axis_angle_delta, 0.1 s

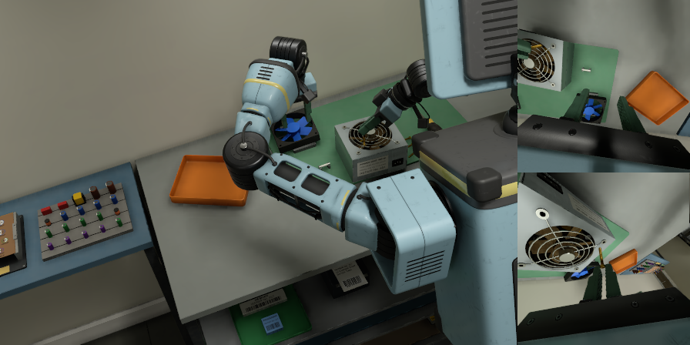R 514 127 167, 23 63 -74, -80 55 22, 8. L 560 296 221, 0 -1 -100, 3 100 -1, 52. Base. Camera -571 575 1235, 69 -10 -71, -26 -96 -13

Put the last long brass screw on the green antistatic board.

right position: 2.1 -3.3 -0.3; rotation: 0.13 0.69 -0.72 27.2; gripper: 0.6
left position: 0.0 0.0 0.0
base: 0.0 0.0 0.0
